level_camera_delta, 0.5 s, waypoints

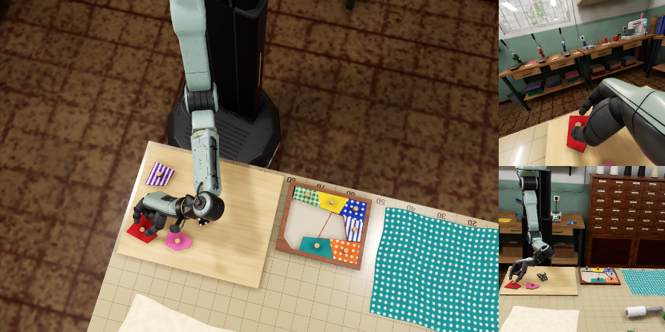R -319 1351 183, -52 70 -49, -68 0 73, 16, tips 20 31 149, 20 81 150, 8 52 89, -13 48 79. Camera 1411, 1 96 27, 100 -1 0

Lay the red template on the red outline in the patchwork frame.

R495523493500499500485t500510500i501488500m500500499r500500500
